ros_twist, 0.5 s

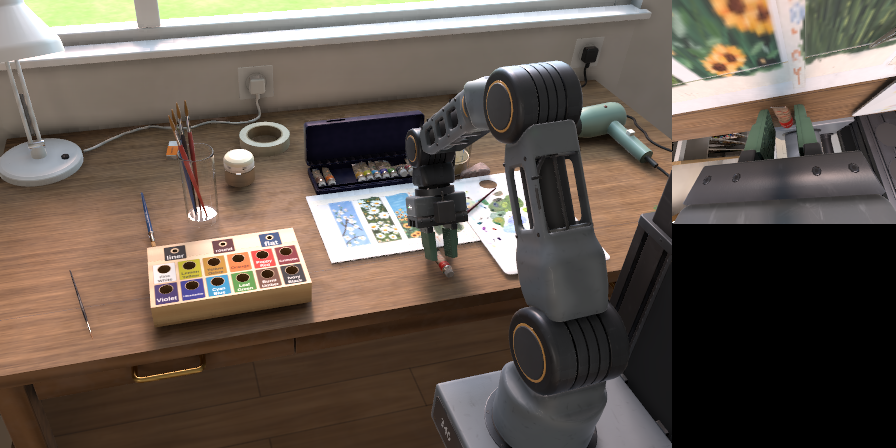R 76 -348 23, 0 53 -85, -100 2 1, 27. Base. Camera 525 496 794, -23 -76 -61, -96 27 3

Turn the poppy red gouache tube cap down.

twist: {linear: {x: 0.000, y: -0.017, z: 0.003}, angular: {x: 0.80, y: -0.01, z: 0.00}}
gripper: {position: 0.027}
cmd_vel: {linear: {x: 0.000, y: 0.000}, angular: {z: 0.000}}
